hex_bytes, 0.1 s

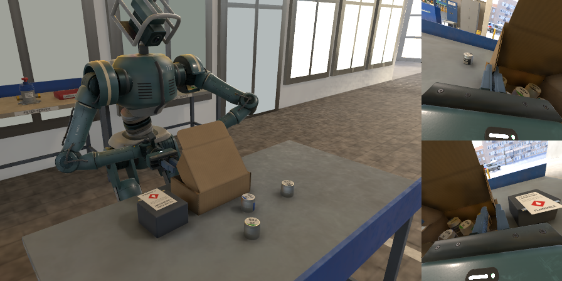R -122 479 1002, 62 4 -78, -78 1 -62, 18. L 70 482 1115, 65 3 -76, -76 -3 -65, 2. Base. Camera 596, 0 35 94, 100 0 0

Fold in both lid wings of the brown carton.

83F8AE7D58757BD7D2D55800800800800800800F7C800800800
